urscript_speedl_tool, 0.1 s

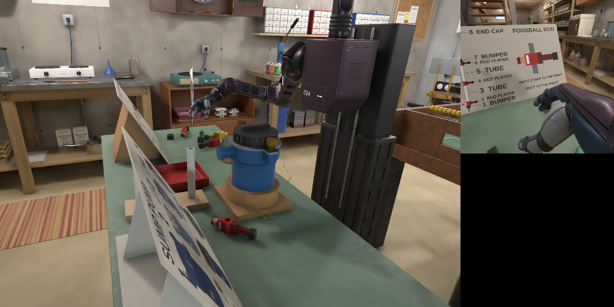R -128 331 1247, -16 74 -65, -97 0 24, 53, tips 13 6 105, 20 72 105, 5 72 106, -8 34 56, -18 33 50. Base. Camera 1245, 1 37 93, 100 -3 0

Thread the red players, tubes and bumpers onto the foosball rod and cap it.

speedl(in_tool([-0.163, -0.030, -0.005, -0.15, -0.07, 0.21]), a=5)
rq_move(86)
set_thumb([0.000, 0.000, 0.000])
set_index([0.000, 0.000, 0.000])
set_middle([0.000, 0.000, 0.000])
set_ring([0.000, 0.000, 0.000])
set_little([0.000, 0.000, 0.000])
set_base([0.000, 0.000, 0.00])
